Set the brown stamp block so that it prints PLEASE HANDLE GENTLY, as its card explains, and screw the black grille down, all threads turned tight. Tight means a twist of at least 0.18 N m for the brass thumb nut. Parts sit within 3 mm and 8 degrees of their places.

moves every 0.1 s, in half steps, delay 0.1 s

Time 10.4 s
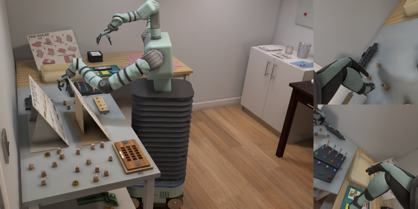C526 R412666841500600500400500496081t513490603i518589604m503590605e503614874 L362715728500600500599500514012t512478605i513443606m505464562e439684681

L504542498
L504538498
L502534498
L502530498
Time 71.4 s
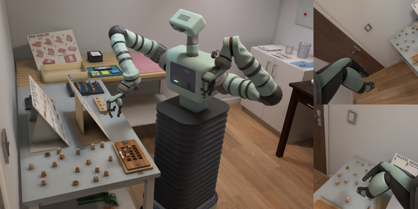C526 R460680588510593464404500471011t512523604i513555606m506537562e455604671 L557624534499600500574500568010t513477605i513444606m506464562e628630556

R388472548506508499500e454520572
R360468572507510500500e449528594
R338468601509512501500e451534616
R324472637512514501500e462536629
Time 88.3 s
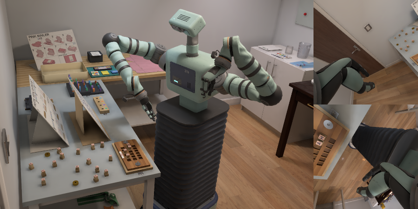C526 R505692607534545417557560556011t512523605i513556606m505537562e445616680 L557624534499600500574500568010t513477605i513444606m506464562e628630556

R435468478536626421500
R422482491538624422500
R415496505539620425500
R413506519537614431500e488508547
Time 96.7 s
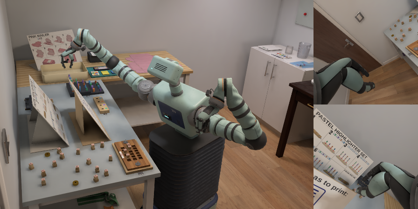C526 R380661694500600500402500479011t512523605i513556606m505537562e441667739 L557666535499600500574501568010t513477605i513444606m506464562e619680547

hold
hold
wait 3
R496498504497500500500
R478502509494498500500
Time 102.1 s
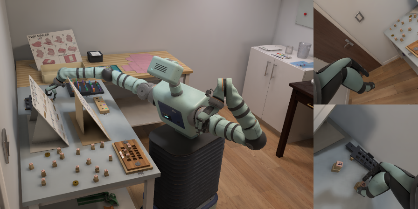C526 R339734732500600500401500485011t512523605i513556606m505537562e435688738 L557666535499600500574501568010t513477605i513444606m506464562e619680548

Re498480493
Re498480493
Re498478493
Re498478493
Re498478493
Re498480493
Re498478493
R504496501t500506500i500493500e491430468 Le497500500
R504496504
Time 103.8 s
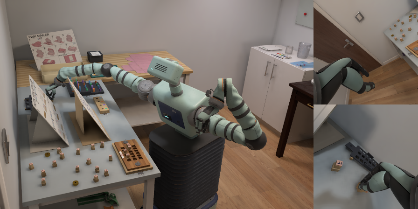C526 R339734733499600500401499484000t513533605i514543605m505537562e434679735 L557666535499600500574500568010t513477605i513444606m506464562e619680547

R501482501
R504452501m501500497
R517422505t501507498
R536402514t501506498i501495498m500500498
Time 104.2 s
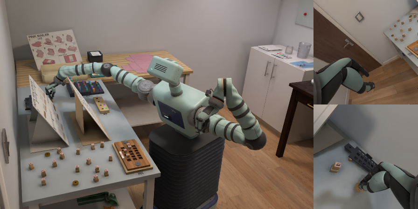C526 R339730733500600500401500484000t512534605i514542605m505537559e435677735 L556666535499600500574500568010t513477605i513444606m506464562e619680547

R562398524
R587406536t501505498i501497499m500500501
R592406538t501504499i500501500m500500502
R584396533m500500503e561488545
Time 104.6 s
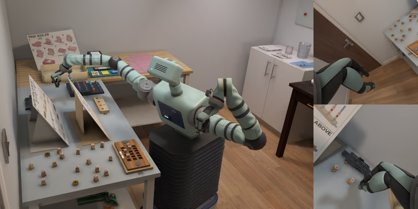C526 R351709738499600501401499484000t512533605i515541605m505537557e448669747 L556666535500600500574500568010t513477605i513444606m506464562e619680547

R560384523m500500503
R533372511m500500503
R517366499
R514364488
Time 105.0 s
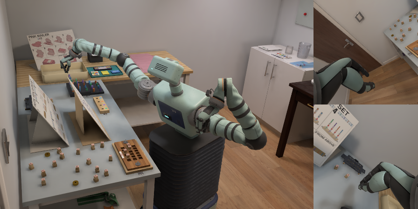C526 R364684743498600500401499484000t512533605i515541605m505537561e456666753 L557666535499600500573501568010t513477605i513444606m506464562e619680547

R534396466498498496500t500504499i500501500
R562450432497494494500e506500505
R582490410497494494500
R589520403497494492500
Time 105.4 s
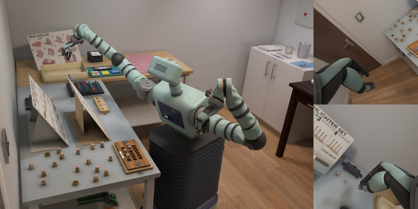C526 R372664735500600499402500482000t512533605i515541605m505537562e451665748 L556666534500600500574500568010t513477605i513444606m506464562e619680547

R588538401495492490500
R585546401494492489500e541500524
R585548401492492490500i500501500e530502517
R585546401494492492500e522500512
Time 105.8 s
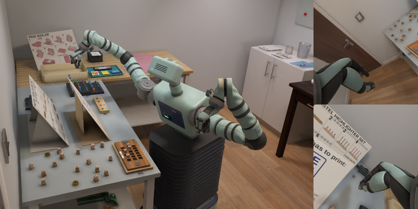C526 R391671714505600498402504478000t512533605i515542605m505537562e463664756 L557666535499600500573500568010t513477605i513444606m506464562e619680547

R586544403492492490500e512496505
R586546403494492489500e500496500
R586546403495492490500e488494492
R586546403494492492500t500503499i500502500e478494485
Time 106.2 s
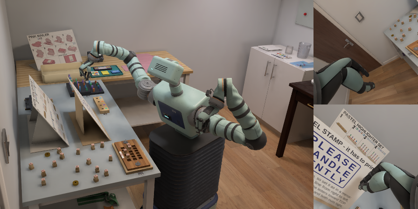C526 R409681692510599495404508473000t512533605i515542605m505537562e466664758 L557666535499600500573501568010t513477605i513444606m506464562e619680547

R586546403492492490500e464496478
R586546403492492490500i500501500e446498467
R586546403492492490500e426504451
R585546401494494492500t501504499
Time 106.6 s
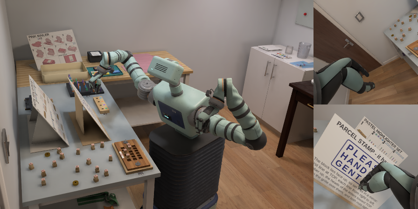C526 R427691671515599492406511468000t512533605i515542605m505537562e459663753 L557666535499600500573500568010t513477605i513444606m506464562e619680547

R583546400494494492500
R580544397494494492500t500504499
R576540393495494493500
R570534388
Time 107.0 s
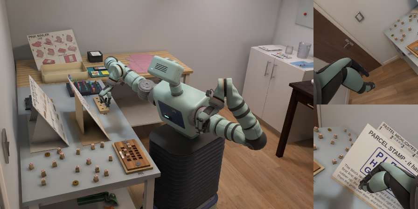C526 R445702649520598490408515464000t512533605i515542605m505537562e435669732 L557666535499600500573501568010t513477605i513444606m506464562e619680547

R564528382497498497500
R558526380
R556526380
R551524382
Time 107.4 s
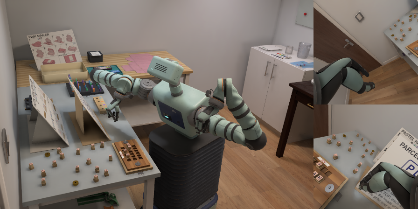C526 R459709623522597490409516462000t512533605i515542605m505537562e423674693 L557666534499600500573500568010t513477605i513444606m506464562e619680547

R546524390i500501500e527524373
R542524403e531532392
R535524418t501503499e532532415
R527522435e528532436
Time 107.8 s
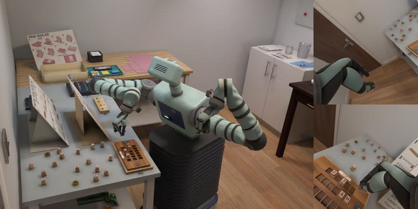C526 R470715598521597490409516462000t512533605i515542605m505537562e429677664 L557666534499600500573500568010t513477605i513444606m506464562e619680547

R521522454t500503499
R513522468
R505516483t500504499
R501506496
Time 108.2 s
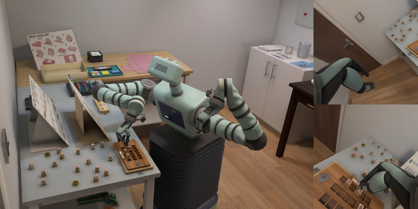C526 R475720586522597489409516462000t512533605i515542605m505537562e434681653 L557666534499600500574501568010t513477605i513444606m506464562e619680547

hold
R500496503
Rt500503499
hold
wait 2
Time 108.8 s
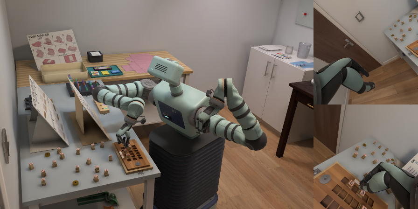C526 R475721585522597489409516462000t512533605i515542605m505537562e435682652 L557666534499600500574500568010t513477605i513444606m506464562e619680547

hold
Rt500504499
R497496506
Rm500500499
R499498504
hold
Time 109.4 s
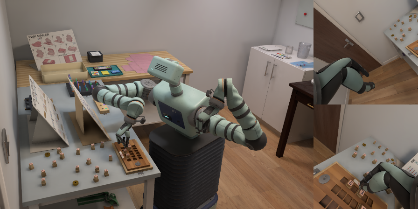C526 R474721585522597489409516462000t512533605i515542605m505537561e434682653 L557666534499600500574501568010t513477605i513444606m506464562e619680547

hold
hold
hold
hold
Rt500504498i500499499
hold
Ri500500499m500500499
Rt501504499
hold
hold
Ri500501500
hold
Rt500504499i500502500
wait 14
Ri501501500
Ri501501500
Ri500501500
hold
hold
hold
Ri500501500
hold
hold
hold
hold
hold
hold
hold
hold
hold
hold
Ri500501500
hold
hold
hold
hold
hold
Rt500503499
hold
hold
hold
Ri500501500
hold
hold
hold
Ri500501500
hold
hold
hold
hold
hold
Ri500501500
hold
hold
hold
hold
hold
hold
hold
Ri500501500
hold
hold
hold
hold
hold
hold
hold
hold
Ri500501500
hold
hold
hold
hold
hold
hold
hold
hold
Ri500501500
hold
hold
hold
hold
hold
hold
hold
hold
Ri500501500
hold
hold
Rt501503499
R496488513t501502499i500502500
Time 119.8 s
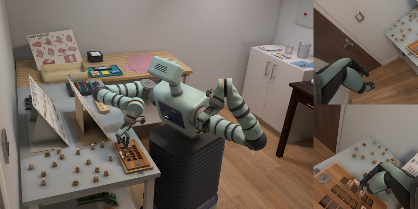C526 R474721585522597489409516462000t512533605i516542605m505537560e434682653 L557666534499600500574501568010t513477605i513444606m506464562e619680547

R487474535t500496499i499508501m500500501
R477460560t500489500i498515502m500500502
R466448585t500487500i498519502e468468576
R458444602i498516500e466472596
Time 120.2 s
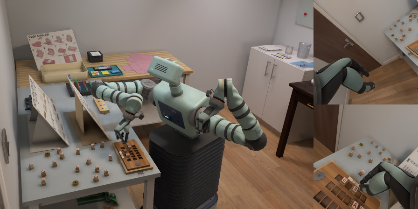C526 R472717592522597488409516462000t512529604i515546606m505537561e431678659 L557666534499600500574500568010t513477605i513444606m506464562e619680547

R453446611t501496500
R447450614504502501500i499502498
R440454613i500499498e489484636
R434456610506502503500t500501500i500498499e501496642
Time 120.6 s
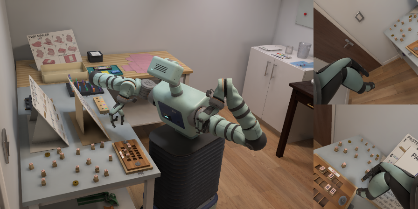C526 R461706615521597488409515462016t512520604i513560606m505537562e425671685 L557666534499600500574501568010t513477605i513444606m506464562e619680547

R427460609504504504500e516498648
R424460607504504504500t500501500e533498644
R424462607506504505500t500501500
R421462607506504505500
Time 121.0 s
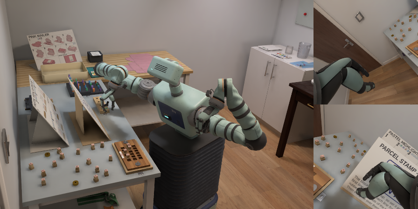C526 R445697639519598489408514464014t513521604i513558605m505537562e428670718 L557666534499600500574501568010t513477605i513444606m506464562e619680547

R421462607506504505500
R423462605506504505500
R424462604505504507500
R422464603505504507500e573488553
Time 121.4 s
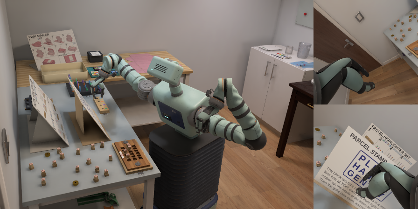C526 R428689661515598492406512467014t513521604i513558605m505537562e448665745 L557666535499600500574501568010t513477605i513444606m506464562e619680547

R421464604505504507500e553498537
R421464604505506507500e537502525
R423464605505506507500e523504516
R424464604505504507500e509508508
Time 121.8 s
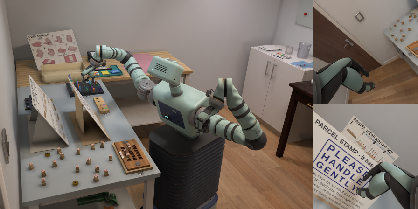C526 R410682684511599494405509471014t513521604i513558605m505537562e462663755 L557666535499600500574501568010t513477605i513444606m506464562e619680547

R422464603506504505500e496506502
R422464603506504505500e486506495
R422464603505506507500e477506490
R422464600506506508500e465506482
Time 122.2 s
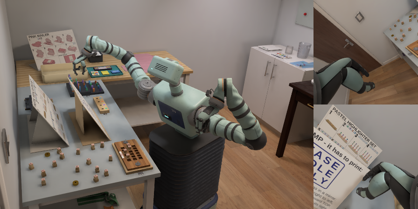C526 R393674707508600496404506474014t513521604i513558605m505537562e463665756 L557666535499600500574501568010t513477605i513444606m506464562e619680547

R422464600506504508500e455504472
R422468600505504507500
R422476600505506507500
R433512585506504505500
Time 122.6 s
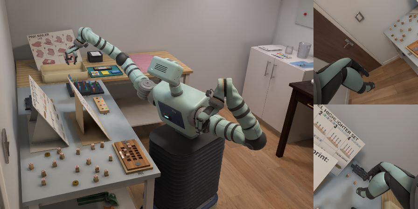C526 R376667730503600497403503477014t513521604i513558605m505537562e454666751 L557666535499600500574501568010t513477605i513444606m506464562e619680547

R452568559506502505500
R470604532
R485622513503502503500
R480626495
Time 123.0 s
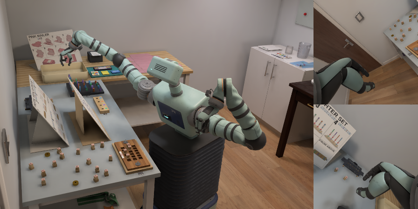C526 R364679744500600500402500479013t513521604i513558605m505537562e452666750 L556666535499600500574501568010t513477605i513444606m506464562e619680547

R458620478
R436608466
R419594461
R418584460
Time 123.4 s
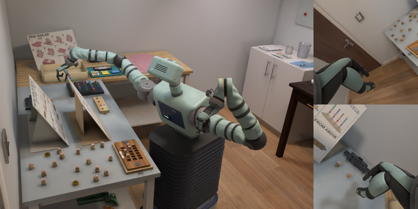C526 R355706742500600500402500480013t513521604i513558605m505537562e450669749 L557666535499600500574501568010t513477605i513444606m506464562e619680547

R429576462
R449572473
R475568483
R492558490
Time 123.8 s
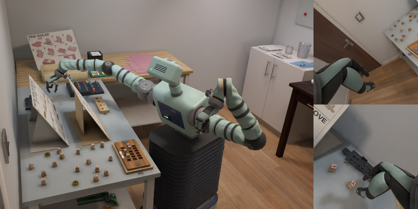C526 R340723736500600500402500480013t513521604i513558605m505537562e435677735 L556666535499600500574501568010t513477605i513444606m506464562e619680547

R500544494
R501528496
R503512497
hold
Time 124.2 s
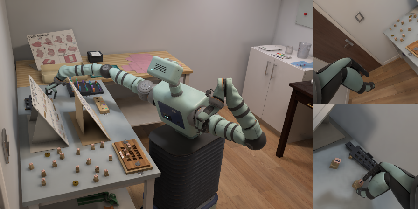C526 R338733735500600500402500480013t513521604i513558605m505537562e433680733 L556666535499600500574501568010t513477605i513444606m506464562e619680547

hold
R503496497
hold
hold
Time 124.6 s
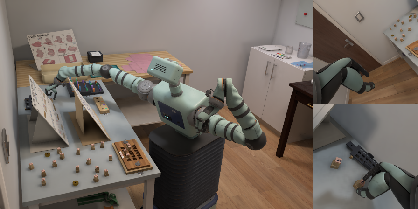C526 R338734734500600500402500480013t513521604i513558605m505537562e433681733 L556666535499600500574501568010t513477605i513444606m506464562e619680547

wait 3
R504496498
R506496497
hold
hold
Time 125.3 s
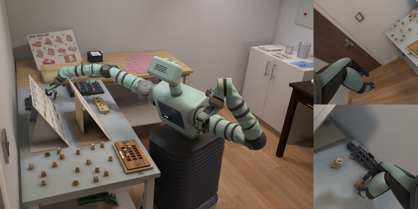C526 R339734734500600500402500480013t513521604i513558605m505537562e433680734 L556666535499600500574501568010t513477605i513444606m506464562e619680547

Rt500501500
Rt500504500i500497500
hold
Rt500504500i500496500
Rt500504500i500496500
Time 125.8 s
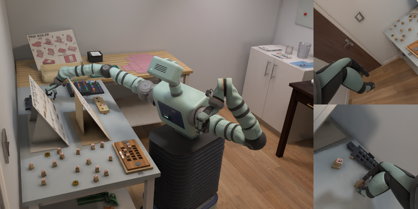C526 R339734734500600500402500480009t513525604i513556605m505537562e433680734 L556666535499600500574501568010t513477605i513444606m506464562e619680547

Rt500504500
Rt500504500i500496500
Rt500504500i500496500
Rt500501499i500498499
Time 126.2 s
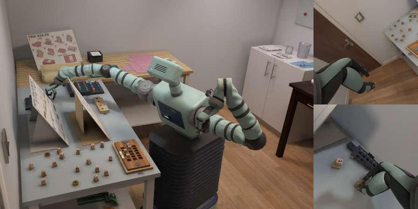C526 R339734734500600500402500480004t513528605i513553606m505537562e433680734 L556666535499600500574501568010t513477605i513444606m506464562e619680547

Rt500504498i501495498m500500498
Ri501495498m500500497
Rt501506499i501494499
Rm500500497
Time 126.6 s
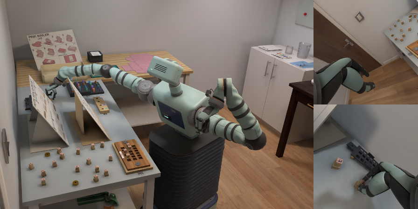C526 R339734734500600500402500480003t513528604i513551605m505537560e433680734 L556666535499600500574501568010t513477605i513444606m506464562e619680547

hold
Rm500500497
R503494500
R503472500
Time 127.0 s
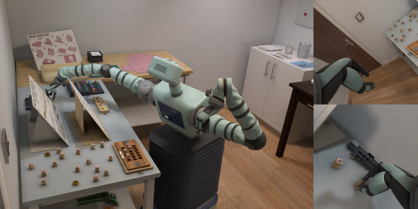C526 R339734734500600500402500480003t513529605i513551606m505537557e433680734 L556666535499600500574501568010t513477605i513444606m506464562e619680547

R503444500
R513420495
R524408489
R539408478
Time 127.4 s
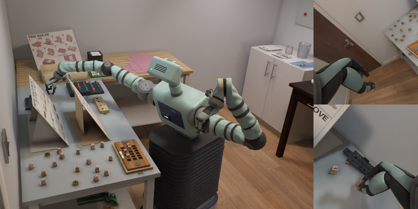C526 R340721733500600500402500480003t513529605i513551606m505537556e435677735 L556666535500600500574500568010t513477605i513444606m506464562e619680547

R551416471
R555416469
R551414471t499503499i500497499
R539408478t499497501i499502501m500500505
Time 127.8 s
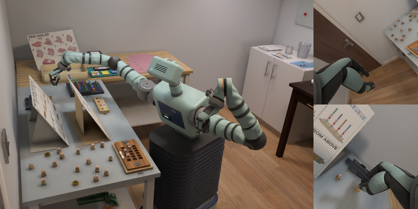C526 R350703727499600501402499480000t514534603i514546604m505537556e444670744 L557666535500600500573500568010t513477605i513444606m506464562e619680547

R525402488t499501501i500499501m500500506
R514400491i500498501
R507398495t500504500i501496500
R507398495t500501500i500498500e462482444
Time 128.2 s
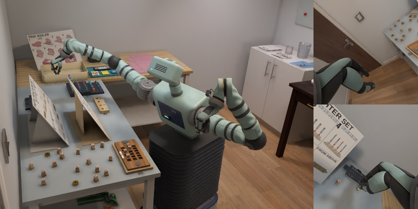C526 R355681725499600500402500480000t513534604i514546606m505537562e444668743 L557666535499600500573500568010t513477605i513444606m506464562e619680547

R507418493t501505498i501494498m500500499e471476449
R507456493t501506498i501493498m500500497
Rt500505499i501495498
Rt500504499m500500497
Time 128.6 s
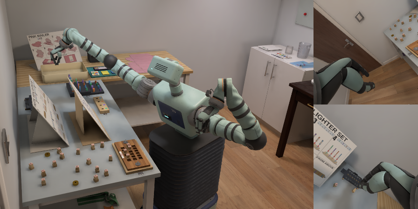C526 R356668724500600500402500480000t513535604i514544606m505537560e439665735 L557666535499600500574501568010t513477605i513444606m506464562e619680547

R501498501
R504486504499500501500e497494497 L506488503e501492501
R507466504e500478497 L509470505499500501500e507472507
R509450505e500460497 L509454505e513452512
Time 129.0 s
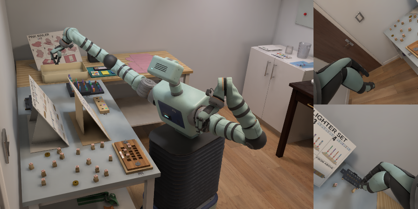C526 R356666724499600500402499480000t513535604i514544605m505537558e439664735 L557664535499600500574501568010t513477605i513444606m506464562e620679548

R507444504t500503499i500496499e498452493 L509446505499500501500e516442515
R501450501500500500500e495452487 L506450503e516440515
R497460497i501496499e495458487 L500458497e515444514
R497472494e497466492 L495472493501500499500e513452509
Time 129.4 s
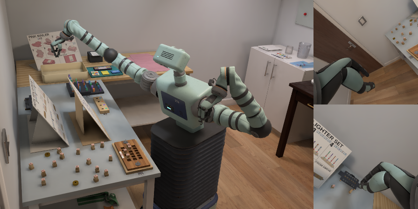C526 R357655725499600499402499480000t512535604i514544606m505537558e439654734 L558653536499600499574502568010t513477605i513444606m506464562e623667551

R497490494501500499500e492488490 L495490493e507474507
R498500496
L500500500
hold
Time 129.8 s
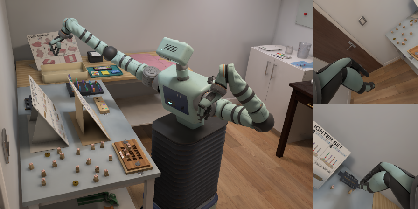C526 R356654724500600500402500480000t512535604i514544606m505537558e438651732 L557651535500600500574500568010t513477605i513444606m506464562e625661553

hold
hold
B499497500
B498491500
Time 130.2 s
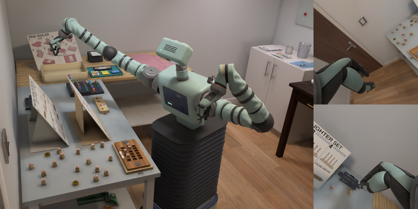C526 R356653724500600500402500480000t512535604i514544606m505537558e438651732 L556651535499600500574501568010t513477605i513444606m506464562e625661552

B497483500
Ri500497499 B495474500
B493466500
B491459500
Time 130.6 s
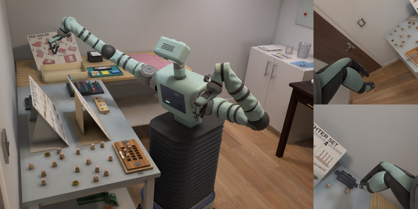C526 R351653731500600500402500480000t512535604i514544606m505537558e434651739 L552652542499600500574501568010t513477605i513444606m506464562e621661559

B490453500
B489447501
B488442501
B487438500
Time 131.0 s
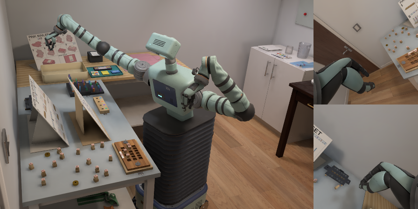C526 R340653750500600500402500479000t512535604i514544606m505537558e424651756 L541651561499600500573501568010t513477605i513444606m506464562e611661577

B486434500
R502500504500500500500 B486433501
R502498504 B486432501
B486432500
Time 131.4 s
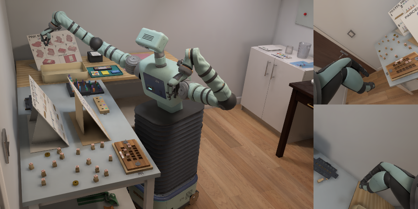C526 R324653776500600500402500479000t512535604i514544606m505537558e409651781 L526651587499600499573501568010t513477605i513444606m506464562e596661602

B486433500
B487436500
Rt501502499 B488439500
B488443500
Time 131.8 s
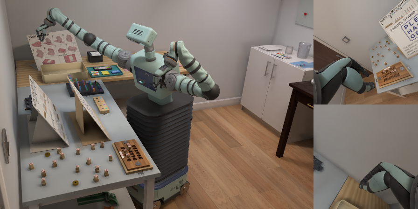C526 R309653801500600500402500479000t512535604i514544606m505537558e393651807 L510651613499600499573501568010t513477605i513444606m506464562e581661628

B489449501
B491455501
Rt500503499 B492462500
B493469500
